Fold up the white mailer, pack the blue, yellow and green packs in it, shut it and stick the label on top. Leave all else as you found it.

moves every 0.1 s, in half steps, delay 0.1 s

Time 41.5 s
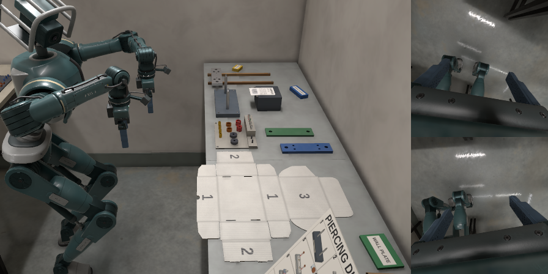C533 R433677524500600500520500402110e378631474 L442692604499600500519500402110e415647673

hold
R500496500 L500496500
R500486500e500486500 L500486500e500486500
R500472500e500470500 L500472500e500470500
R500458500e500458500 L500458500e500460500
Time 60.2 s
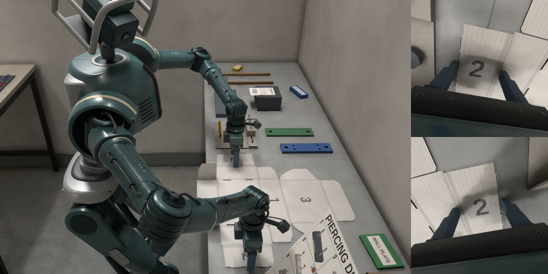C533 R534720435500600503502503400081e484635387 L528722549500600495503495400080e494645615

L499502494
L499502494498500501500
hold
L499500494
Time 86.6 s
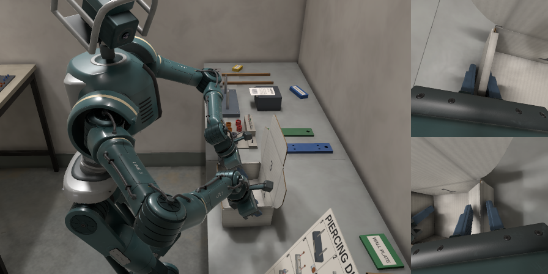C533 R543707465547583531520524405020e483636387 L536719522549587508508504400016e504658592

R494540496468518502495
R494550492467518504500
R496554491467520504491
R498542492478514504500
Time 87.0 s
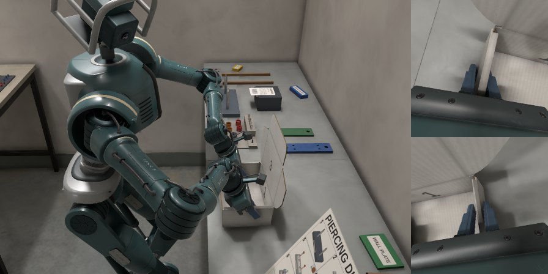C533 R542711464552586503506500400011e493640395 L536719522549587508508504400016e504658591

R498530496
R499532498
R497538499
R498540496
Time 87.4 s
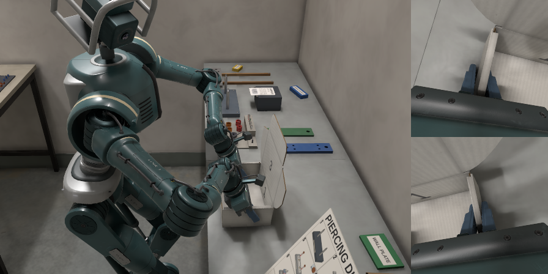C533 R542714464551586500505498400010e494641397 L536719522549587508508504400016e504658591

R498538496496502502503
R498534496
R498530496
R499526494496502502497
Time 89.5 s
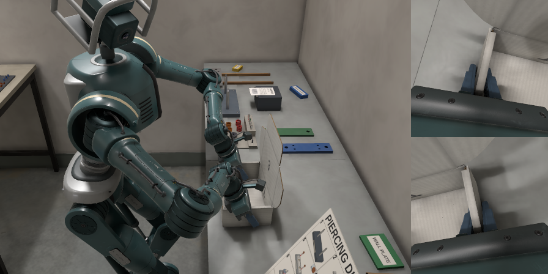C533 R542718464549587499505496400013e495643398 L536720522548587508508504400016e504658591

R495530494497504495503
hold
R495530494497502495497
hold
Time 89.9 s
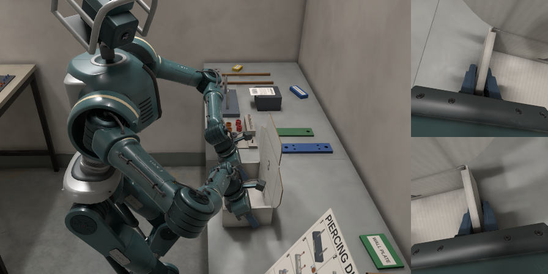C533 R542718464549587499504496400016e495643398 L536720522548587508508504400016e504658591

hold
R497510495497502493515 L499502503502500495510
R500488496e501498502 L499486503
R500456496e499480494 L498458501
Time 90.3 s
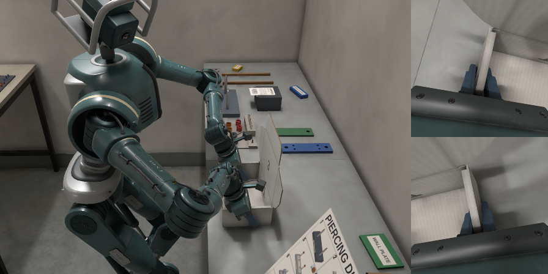C533 R542718464548588499504496400016e495643398 L536719522549587508508505400024e504658592

R498426496499502494500e494468487 L494426501
R494408496e492456484 L491406500
R491402495499502498540 L489404501500500500540
R486416489499500498540 L485420511e508460512
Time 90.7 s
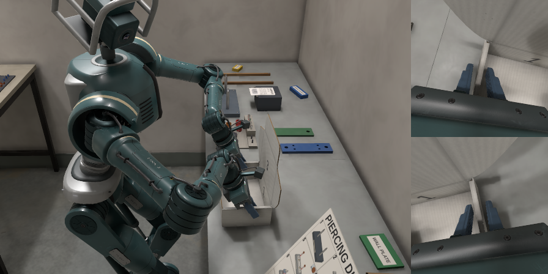C533 R541702463551586498503496400030e493634394 L535703522550586508508505400030e506651593

R477430480498500501534 L480436523
R466424469499508503500 L470432536501504502500
R457410460503518507500 L466420545501512502500
R458414456509536516500 L471424542500532504500
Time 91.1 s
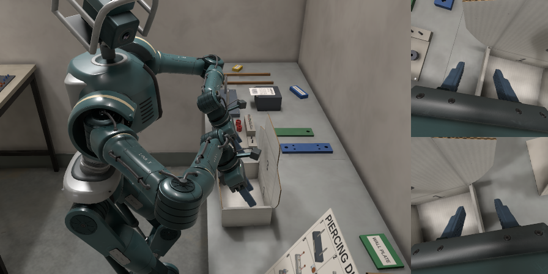C533 R534684459550587496499496400066e486626388 L529686528550587507505505400065e505642601

R462426456513556523500 L479434536502552508500
R465434457514568526500 L486442531503564512500
R463436458516570530500e483468492 L487444528503568512500
R461436459516572530500 L484444527501568513500
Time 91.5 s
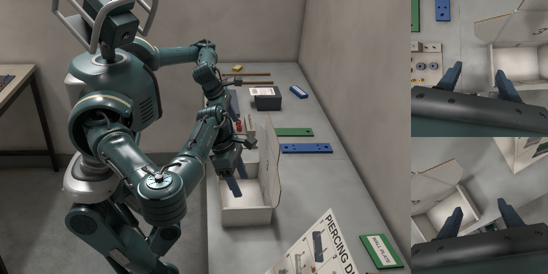C533 R525667449532594489460503409068e481620385 L525672536543590489466505406066e495633618

R463436462515570528500 L484446527501566511500
R471448471514556525500 L489456523502556508500e461476535
R479464479510540517500 L490468516501542506500e473482523
R490482487504522509500 L495484509500522504500
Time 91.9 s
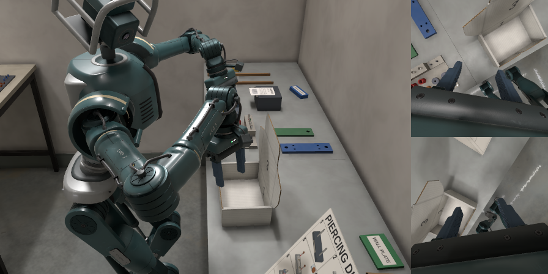C533 R518655443509599491423501436068e477616383 L522661541528592473429501430066e486628626

hold
L500502500
hold
hold
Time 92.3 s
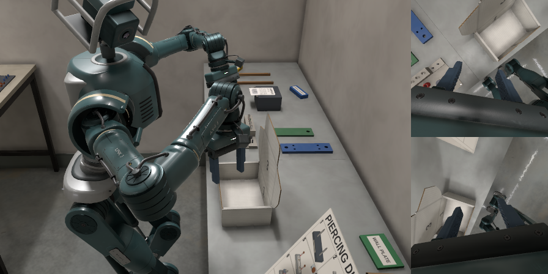C533 R517653442506600492419500441068e477616383 L522660542525592471425500434066e485628627

hold
B500501501
B500505506
B501510512
B502516519
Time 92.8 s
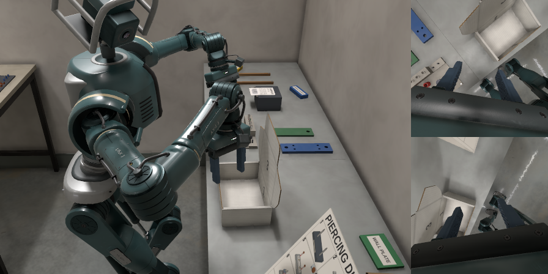C533 R518653444506600492420500440068e479616386 L521660544525592472426500433066e484628630

B502521524
B502525530
B502528534
B502531538
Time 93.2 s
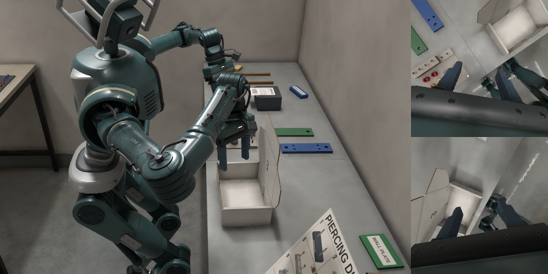C533 R523653461506600493425500434068e490616401 L519660561528592474431500428066e473628644

B502534541
B502536543
B502537544
B502536544
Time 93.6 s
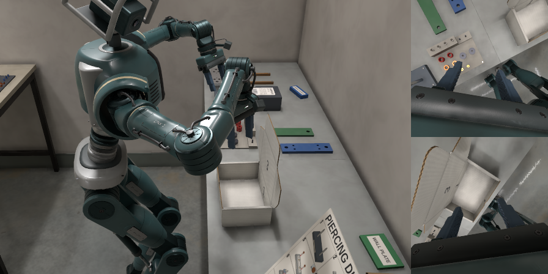C533 R529653488507600493434500425068e503616426 L512660587531592477441500419066e456628665

B502535543
B503534541
B503532538
B502529535
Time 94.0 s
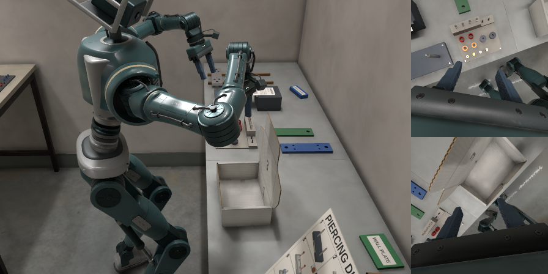C533 R531653517508600494444500417068e514616451 L501660612533592481451500413066e436628682

B501526530
B501521525
R500500500 B502516520
B502511514
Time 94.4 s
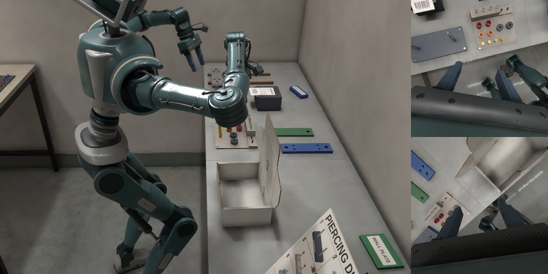C533 R529653536509599495452500412068e518616468 L492660629535592484459500409066e423628692

B501506507
B503504506
B514507517
B528515535
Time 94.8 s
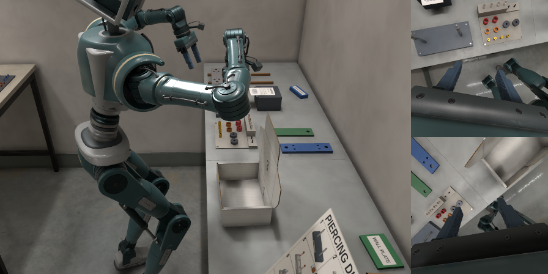C533 R530653542509600495454500411068e522616475 L490659634535592486462500408066e419628695

B539523550
B544526556
B543525554
B535521545
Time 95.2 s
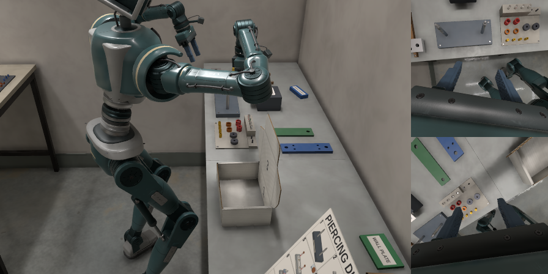C533 R542653576509600496468500405068e545616509 L488660660537592491476500403066e409628711

B523514530
B509505512
B501500502
B499499500
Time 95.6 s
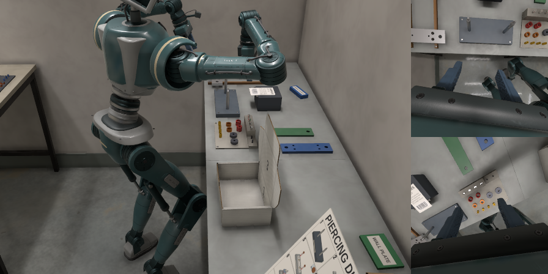C533 R546653594509600497475499403068e551616522 L486660674538592493483500401066e404628716

B501501502
B503502504
B504502505
B505502505
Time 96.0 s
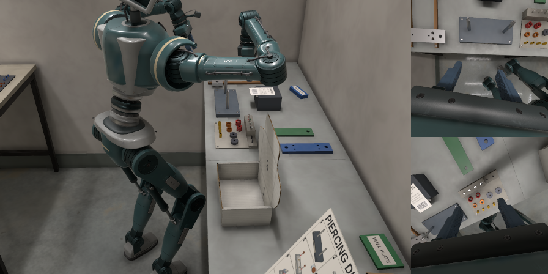C533 R546653595510600497476500403068e552616524 L486660675538592494484500401066e403628717

B506503506
B506504508
B506504509
B507504509
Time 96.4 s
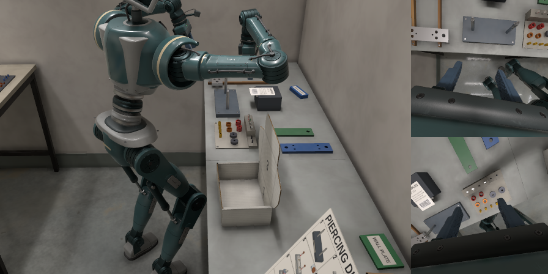C533 R546653599510600498478500402068e555616530 L485660678538592495486500401066e402628719

B508504509
B508504510
B509504511
B509505511
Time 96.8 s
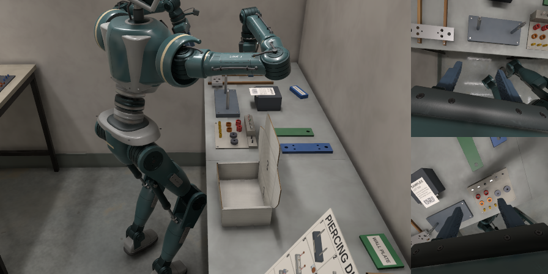C533 R548653606510600498481500402068e558616537 L484660683538592496489500401066e399628722

B509505511
B509505512
B509505512
B510505512
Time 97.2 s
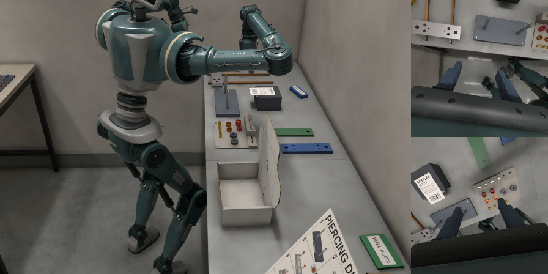C533 R548653614510600498484500401068e561616546 L482660689538592497493500400066e396628725

B510505512
B509505512
B509505511
B509505511
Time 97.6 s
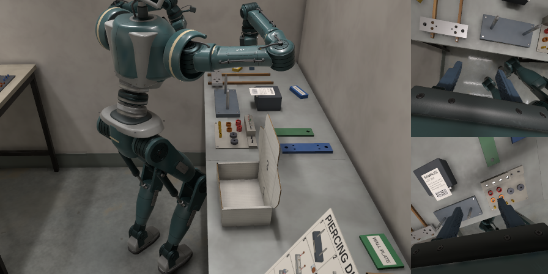C533 R549653623510600498488500401068e564616555 L480660695538592498496500400066e393628728

B509505511
R500500500 B508505511
B508504510
B507504509
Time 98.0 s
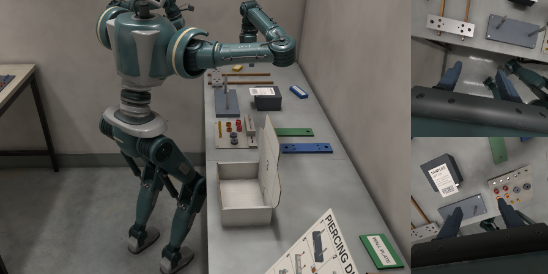C533 R549653631510600499491500400068e567616563 L478660701538592500499500400066e390628730

B507503508
B506503508
B506503507
B505503506
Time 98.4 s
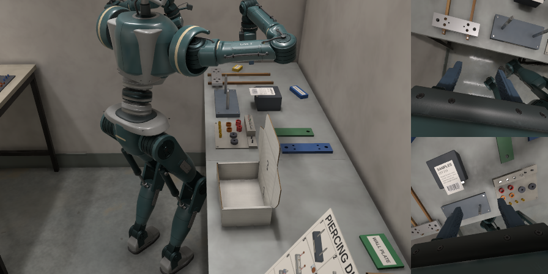C533 R549653637510600499493500400068e568616569 L476660705538592501502500400066e388628732

B504502505
B503502505
B503501504
hold
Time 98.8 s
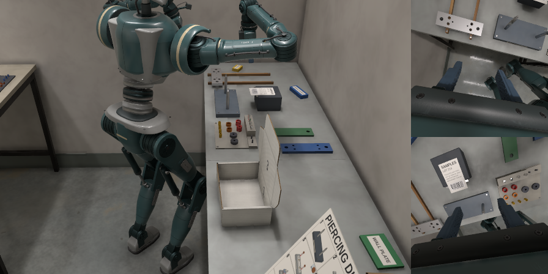C533 R549653640510600499495500400068e569616573 L475660707538592501503500400066e386628733

B501501501
hold
hold
hold
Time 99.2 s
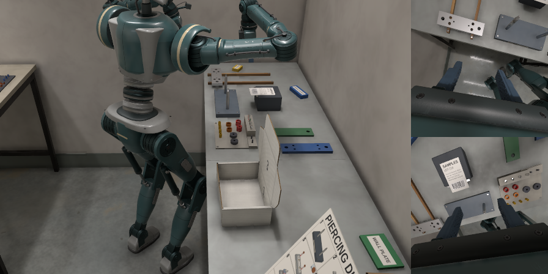C533 R549653641510600499495500400068e569616573 L475660708538592501504500400066e386628733

hold
hold
hold
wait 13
B501501504
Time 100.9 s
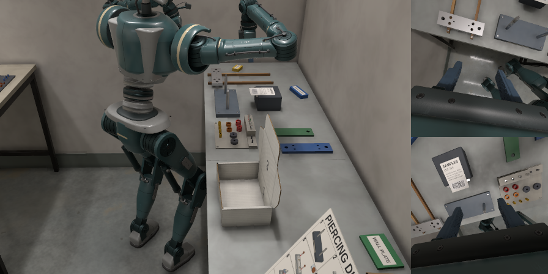C533 R549653641510600499495500400068e569616573 L475660708538592501504500400066e386628733

B506505515
B512511531
B518517546
B522521558
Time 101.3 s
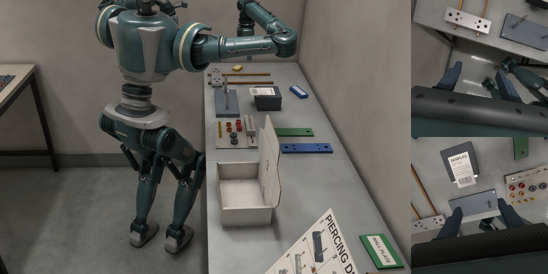C533 R546653656510600500504500400068e572616590 L466660716538592505512500401066e375628734

B524524565
B525525569
B525525569
B523523564
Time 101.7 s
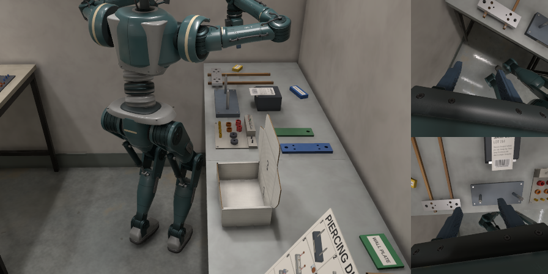C533 R532653692510600502524500403068e571616632 L442660734536592512532500405066e350628733

B520520555
B516515543
B511510529
B505504513
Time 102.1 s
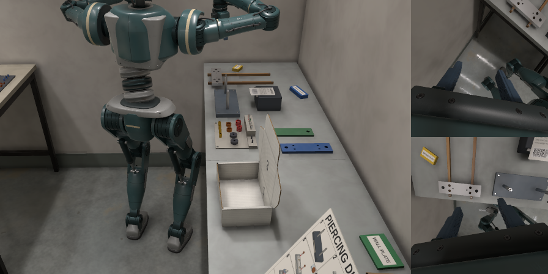C533 R519653713509600503537499407068e566616660 L424660743535592517545500410066e333628730

hold
hold
hold
hold
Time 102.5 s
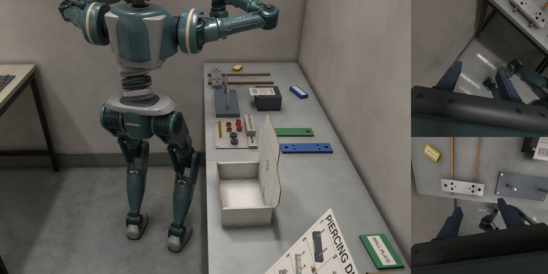C533 R519653714509600503537500407068e566616660 L424660743534592517545500411066e333628730

R520504495500510500500
R546510490501522502500
R580516483503538501500
R604522478503550501500
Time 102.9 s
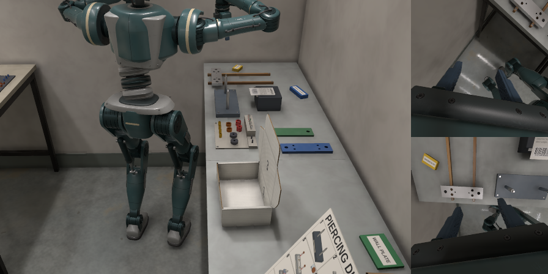C533 R526655712509600503527500404068e567617656 L424660743534592517545500411066e332628730

R618524474503556503500
R621526475505558502500
R621524475504558500500
R621524475503558501500
